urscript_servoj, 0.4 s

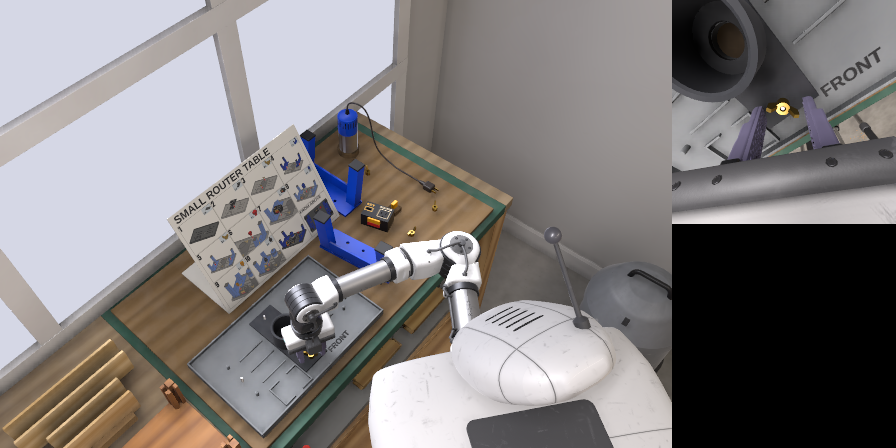R joints 17 91 -84 124 -86 94 95, 522 281 51, -1 0 -100, 21 -98 0, 42. Torso joints 617. Base. Camera -170 291 1392, 62 -8 -78, -17 -98 -4
servoj([0.2985, 1.5816, -1.4738, 2.1635, -1.5011, 1.6457, 1.6546])
rq_move(158)
set_torso([0.617])
set_base([0.000, 0.000, 0.0000])

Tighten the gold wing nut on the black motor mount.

servoj([0.2960, 1.5579, -1.4797, 2.1598, -1.5296, 1.6563, 1.0223])
rq_move(251)
set_base([0.000, 0.000, 0.0002])
